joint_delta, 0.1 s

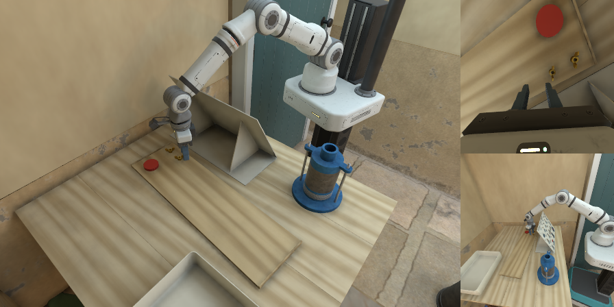R joints -1 55 71 1 53 -164, 731 17 70, 0 1 -100, -26 -96 -1, 34. Torso joints 574. Base. Camera 1021 757 778, -41 -62 -67, -84 55 0

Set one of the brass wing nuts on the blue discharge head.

R531519485498495471500
